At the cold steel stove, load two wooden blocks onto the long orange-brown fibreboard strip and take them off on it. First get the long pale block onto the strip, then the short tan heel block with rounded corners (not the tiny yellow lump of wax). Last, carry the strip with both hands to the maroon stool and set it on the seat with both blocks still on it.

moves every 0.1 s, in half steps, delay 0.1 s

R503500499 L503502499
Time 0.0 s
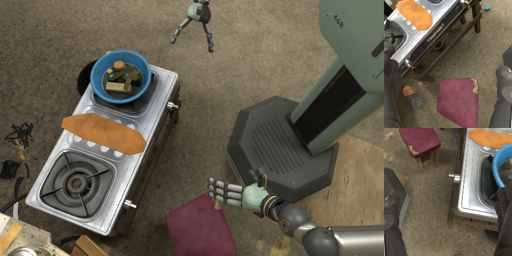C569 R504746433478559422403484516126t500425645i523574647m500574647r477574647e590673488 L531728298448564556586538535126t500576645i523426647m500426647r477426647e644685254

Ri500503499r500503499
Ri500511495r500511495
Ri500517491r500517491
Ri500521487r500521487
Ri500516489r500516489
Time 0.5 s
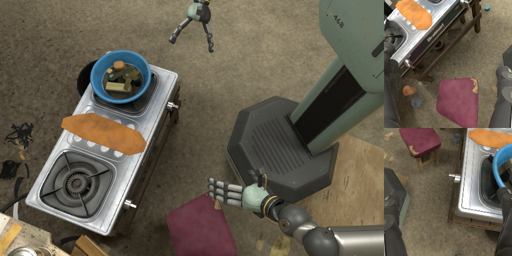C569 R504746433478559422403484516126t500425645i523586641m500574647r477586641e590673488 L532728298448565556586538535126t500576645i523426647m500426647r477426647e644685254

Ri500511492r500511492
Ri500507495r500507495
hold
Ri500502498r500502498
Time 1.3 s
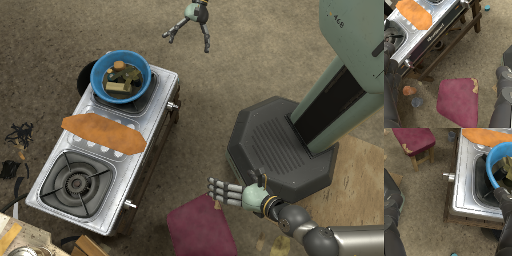C569 R500746433473561425404481519121t500429645i523598633m500568647r477598633e590674487 L532728298448565556586538535126t500576645i523426647m500426647r477426647e644685254

R409504496518526517500t500509500m500490500
R407504497518526517500t500508499m500490499
R407502497519526520500t500506499m500489499
R408500495519528520500t500506500m500489500
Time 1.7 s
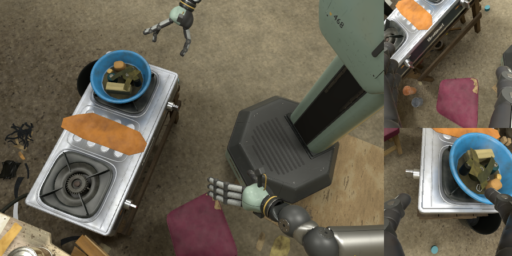C569 R476747433450565443414463534094t500441645i523598633m500553646r477598633e587682480 L531728298448565556586538535126t500576645i523426647m500426647r477426647e644685254

R409496496517530516500t500507500m500489500
R415490498514532513500t500508500m500489500
R422484502513534510500t500509500m500489500
R428476504511536510500t500509500m500489500
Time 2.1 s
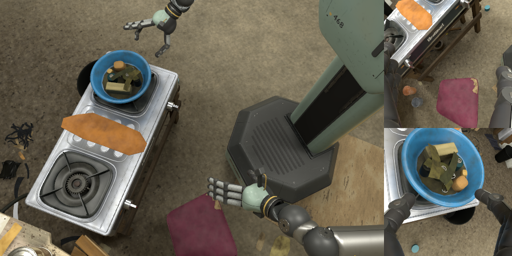C569 R459746433434564461426452547077t500447645i523598633m500542646r477598633e583688474 L531728298448565556586538535126t500576645i523426647m500426647r477426647e644685254

R433472502507538508500t500509500m500495500
R433470502506538505500t500509500m500495500
R437468502505538504500t500509500
R443468500503538503500t500509500m500498500
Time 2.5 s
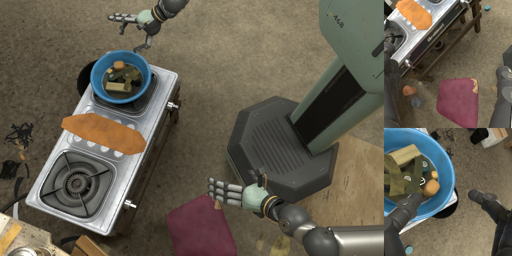C569 R441739435423562487446446565057t500458645i523598633m500533647r477598633e575695462 L531728298448565556586538535126t500576645i523426647m500426647r477426647e644685254

R454468494500536500500t500502499m500495499
R463468490497536497500t500511498i500502498m500482496r500502498
R474466486494536495500t500502500i500505496m500501500r500505496
R482466483490536493500t500504500m500499500
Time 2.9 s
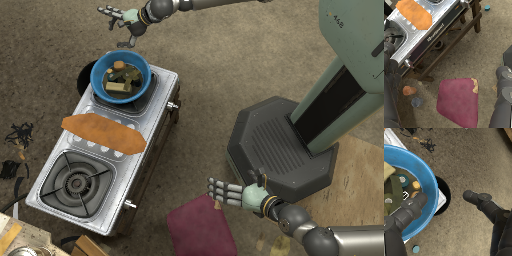C569 R433733434423563504462449577041t500465644i523597634m500524645r477597634e568698455 L531728298448565556586538535126t500576645i523426647m500426647r477426647e644685254

R486466478488534492500t500500501m500509502
R488466474488532492500
R491464472487532490500
R496464465485530489500
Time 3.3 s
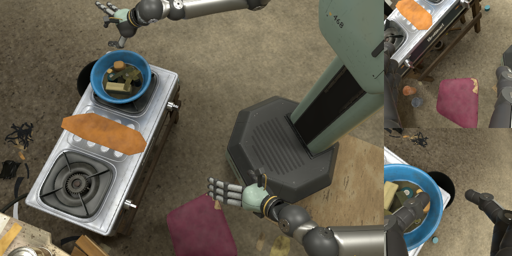C569 R429725430430569517480458589047t500466645i523601630m500531646r477601630e559699447 L531728298448565556586538535126t500576645i523426647m500426647r477426647e644685254

R504464453482528487500
R510464445478524485500
R515464439474522484500
R519464434474520484500
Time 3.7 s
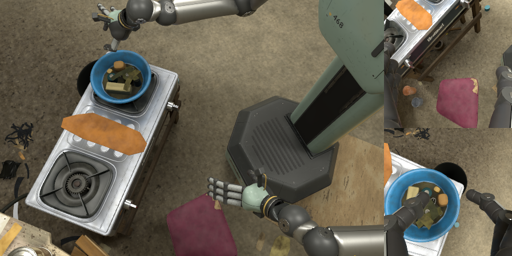C569 R431717418443580517497477597048t500466645i523602630m500532647r477602630e547697437 L531728298448565556586538535126t500576645i523426647m500426647r477426647e644685254

R520464432474520484500
R519466434474520484500
R517472444478516485500
R513478458483512490500
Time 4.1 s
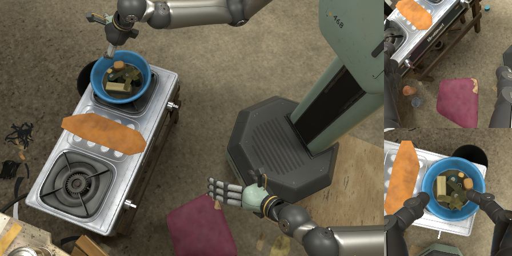C569 R434710405453588509508494599048t500466645i523602630m500532647r477602630e541696429 L531728298448565556586538535126t500576645i523426647m500426647r477426647e644685254

R509488476489508495500
R504494491
hold
hold
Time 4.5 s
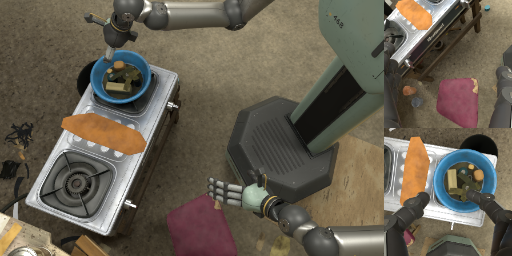C569 R435708401456590505513500599048t500466645i523602630m500532647r477602630e539695424 L531728298448565556586538535126t500576645i523426647m500426647r477426647e644685254

hold
R503500499
hold
R505500498
hold
R504500500
hold
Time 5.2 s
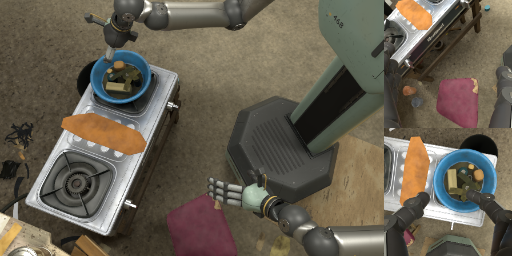C569 R436708401456590505513500599048t500466645i523602630m500532647r477602630e539695424 L531728298448565556586538535126t500576645i523426647m500426647r477426647e644685254

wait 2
R503506499e496504489 L503506499e487510500
R503516499e496514489 L503518499e487520500
R503526499e493524492 L503528499e487530500
R503536499e493532492 L503538499e487540500
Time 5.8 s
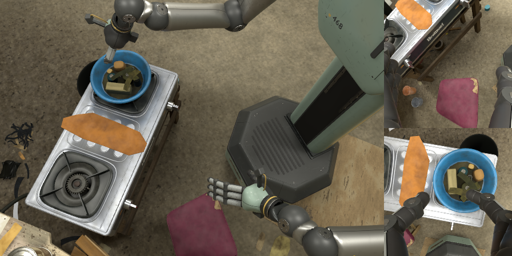C569 R436710401457590505513500599048t500466645i523602630m500532647r477602630e539697424 L531729298448565556586538535126t500576645i523426647m500426647r477426647e644687254

R503544499e495538491 L503546499e488546503
R503552499e500542491 L503554499e489548506
R503548499e497540492 L503550499e488546503
R503544499e494538493 L504546500e488544501
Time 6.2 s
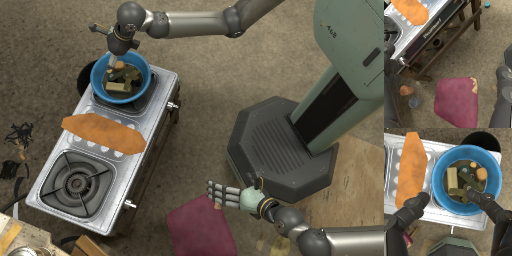C569 R436721401457590505513500599048t500466645i523602630m500532647r477602630e540708424 L532741298448565556586538535126t500576645i523426647m500426647r477426647e644698254

R502536501e493536492 L503538499e487542500
R502538501e494536493 L503540499e487542500
R503538499e494536493 L503538499e487542500
R503540499e494538493 L503542499e488544501
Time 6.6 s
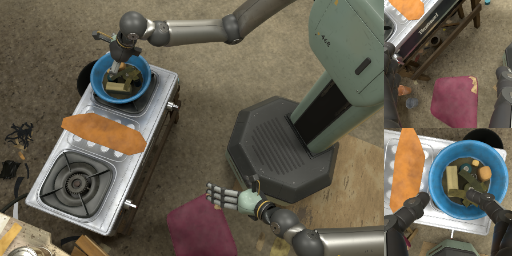C569 R436730401456590505513500599048t500466645i523602630m500532647r477602630e540716424 L532749298448565556586538535126t500576645i523426647m500426647r477426647e644707254

R503540499e494540493 L502544501e488544501
R503538499e494538493 L502542501e487544500
R503540499e494538493 L503540499e488544501
R503540499e494538493 L503542499e488544501
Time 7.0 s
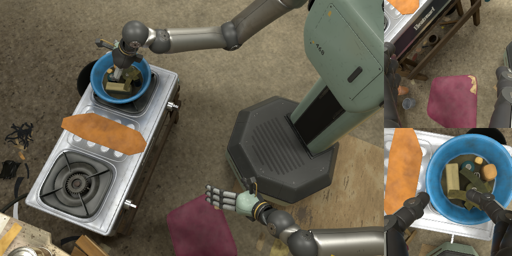C569 R436738401457590505513500599048t500466645i523602630m500532647r477602630e540723424 L532757298448565556586538535126t500576645i523426647m500426647r477426647e644714254

R503542499e495540491 L503544499e488544501
R503540499e494538493 L503540499e488544501
R503540499e494538493 L503542499e488544501
R502540501e494538493 L503542499e488542501
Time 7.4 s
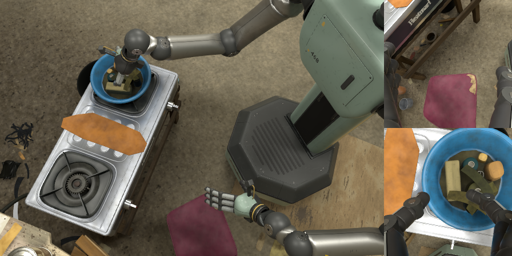C569 R436748401457590505513500599048t500466645i523602630m500532647r477602630e540735424 L532767298448565556586538535126t500576645i523426647m500426647r477426647e644725254

R502538501e494538493 L503540499e489542499
R503540499e494538493 L500540500e489542499
R503538499e494538493 L500540500e488542501
R503532499e494536493 L503536499e489542499
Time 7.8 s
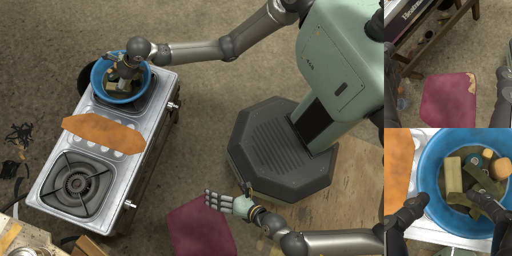C569 R436757401456590505512500599048t500466645i523602630m500532647r477602630e539743424 L532776298448564556586538535126t500576645i523426647m500426647r477426647e644734254

R503522499e492532494 L503524499e488536497
R503512499e492516494 L503514499e488520497
Re494502493
R502500501
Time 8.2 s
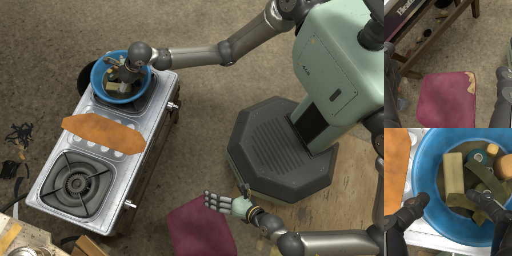C569 R436761401456590505513500599048t500466645i523602630m500532647r477602630e539748424 L532780298448565556586538535126t500576645i523426647m500426647r477426647e644738254

hold
hold
hold
R497518503
R490536507
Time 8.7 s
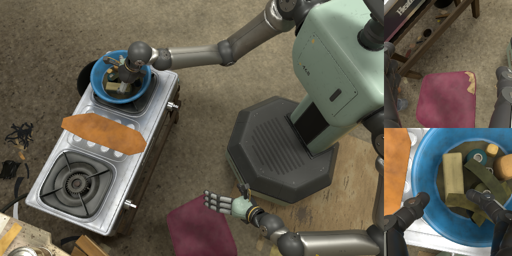C569 R436761401456590505513500599048t500466645i523602630m500532647r477602630e539748424 L532780298448565556586538535126t500576645i523426647m500426647r477426647e644738254

R486548507
R486550507
R493540506
R498528504
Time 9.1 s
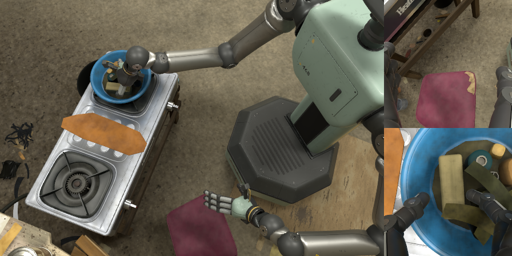C569 R432772403457590505513500599048t500466645i523602630m500532647r477602630e541749421 L532780298448565556586538535126t500576645i523426647m500426647r477426647e644738254

R500522500502500501500
R503520499
R502512501500500500500
Rm500501500
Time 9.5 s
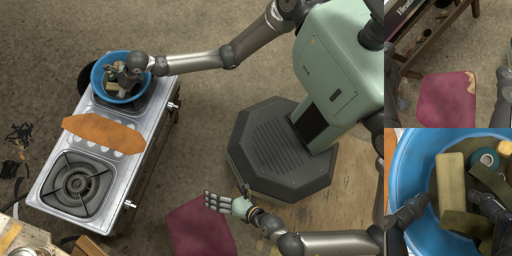C569 R432775403456590506512499599048t500466645i523602630m500531647r477602630e542749421 L532780298448565556586538535126t500576645i523426647m500426647r477426647e644738254

Rm500502500
Rt500502499m500499500
Rt500506499m500495500
Rt500509500m500492501
Rt500511500m500490500
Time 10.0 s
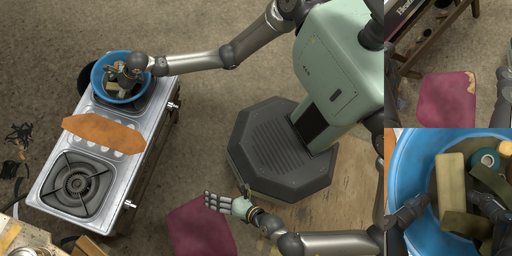C569 R432776403457590506512499599044t500468645i523602630m500530646r477602630e541749421 L532780298448565556586538535126t500576645i523426647m500426647r477426647e644738254

Rt500504500i500500499m500494499r500500499
Rt500510497i500498502m500485495r500498502
Rt500516495i500495504m500476491r500495504
Rt500517494i500494505m500475490r500493506
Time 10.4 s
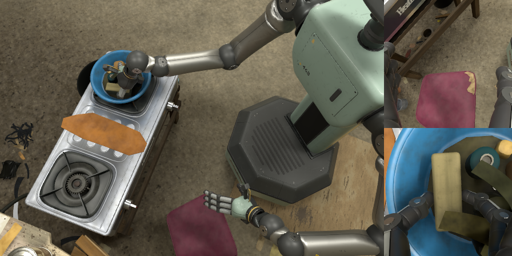C569 R432776403457590506512499599031t500474645i523599633m500523646r477600631e542750421 L532780298448565556586538535126t500576645i523426647m500426647r477426647e644738254

Ri500493505m500476491r500492506
Ri500494505r500494505
Ri500494504r500493505
Ri500494504
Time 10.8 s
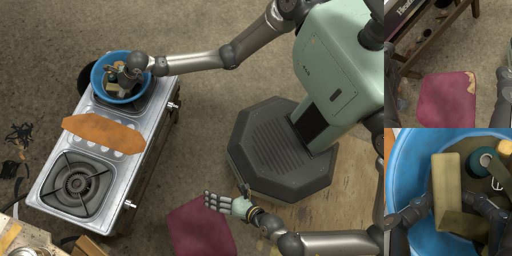C569 R432776403457590506512499599030t500475645i523592638m500522646r477598633e542750421 L532780298448565556586538535126t500576645i523426647m500426647r477426647e644738254

hold
hold
hold
Ri500498501r500493505
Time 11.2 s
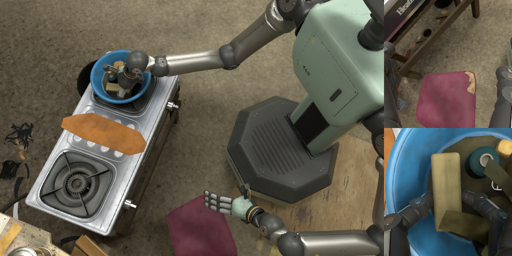C569 R432776403457590506512499599030t500475645i523587641m500522646r477597634e542750421 L532780298448565556586538535126t500576645i523426647m500426647r477426647e644738254

hold
R501496498
R499484497i500498501
R490472498497502501500
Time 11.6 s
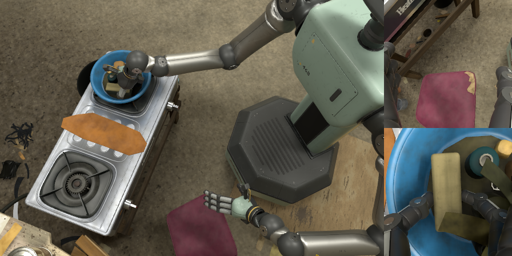C569 R432775403457590506512499599030t500475645i523584642m500523646r477593637e541749421 L532781298448565556586538535126t500576645i523426647m500426647r477426647e644738254

R478464501t500512496i500498501m500482494r500493504
R470460504499500502500t500507498i500498501m500489497r500493504
R467454505t500509498m500487496r500493504
R473452505t500511497i500498501m500484495r500493504
